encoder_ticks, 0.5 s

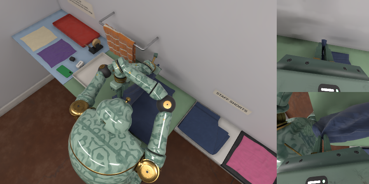R joints 132 -14 -74 75 -101 136 -38, 319 122 295, -27 -8 -96, 96 -5 -26, 7. L joints 100 24 -71 90 77 -107 88, 703 117 185, 71 7 -70, -4 -99 -14, 9. Torso joints 194. Base. Camera 18 -254 1129, 40 32 -86, 62 -79 -1
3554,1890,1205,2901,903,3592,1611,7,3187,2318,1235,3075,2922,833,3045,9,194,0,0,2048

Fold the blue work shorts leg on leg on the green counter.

3539,1902,1207,2924,904,3585,1624,5,3185,2311,1230,3071,2916,831,3047,0,194,0,0,2048
